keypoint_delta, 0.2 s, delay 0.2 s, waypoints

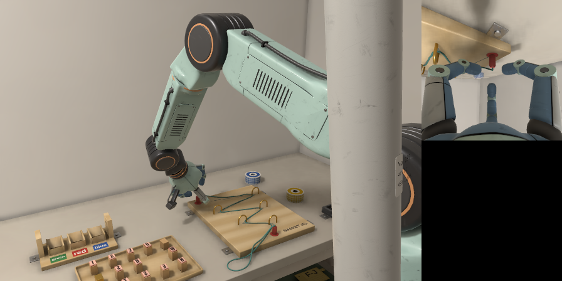R -46 495 1009, 33 74 59, -57 -34 75, 40, tips 0 -28 132, 24 14 133, -24 14 133. Base. Camera 548, -1 31 95, 100 2 0

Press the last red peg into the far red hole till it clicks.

R487458487498498503503501496t500500501i500500500m500500500 B500500500
